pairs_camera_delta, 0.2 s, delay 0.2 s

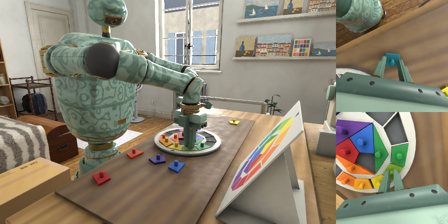R 78 115 725, 1 97 26, 74 17 -65, 11. L 103 42 1029, 0 97 26, 92 -10 38, 32. Base. Camera 1143, -1 -96 -26

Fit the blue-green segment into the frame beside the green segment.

R: position x=+0 y=+0 z=+1 grip=+21 | L: position x=+0 y=+1 z=+0 rotation rx=+0.0 ry=-0.1 rz=+0.1 grip=-32 | base forward=+0 left=+0 turn_left=+0.0
